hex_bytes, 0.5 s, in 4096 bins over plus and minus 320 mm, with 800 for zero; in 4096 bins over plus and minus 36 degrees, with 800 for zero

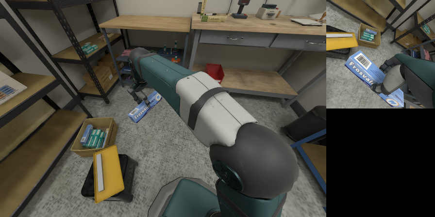R -93 397 378, 35 93 -13, -73 36 58, 35, tips 15 21 125, 21 71 125, 5 71 125. Base. Head 35 49. Camera 1129, 0 75 66, 100 0 0

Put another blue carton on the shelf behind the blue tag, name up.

7F87FA803800800800CA580080080080080080080080080053F83C5C9800800
